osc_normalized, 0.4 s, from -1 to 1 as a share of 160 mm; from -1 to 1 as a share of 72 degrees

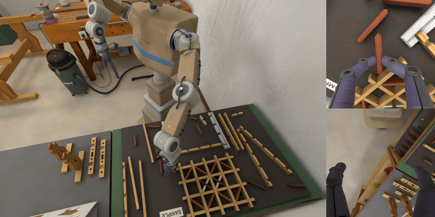R 346 -24 338, 0 0 -100, 0 100 0, 126, tips 0 -74 146, 0 74 147. L 409 568 68, -1 -1 -100, -96 -27 1, 3, tips 0 8 145, 0 -12 146. Base. Camera 562 733 881, -37 -48 -79, -76 65 -4

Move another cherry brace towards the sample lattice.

[-0.003, 0.002, 0.001, 0.000, 0.000, 0.000, -1.00, 0.000, 0.000, 0.000, 0.000, 0.000, 0.000, -0.002, 0.001, -0.151, 0.000, 0.000, 0.000, 1.00, 0.000, 0.000, 0.000, 0.000, 0.000, 0.000, 0.000, 0.000, 0.000]
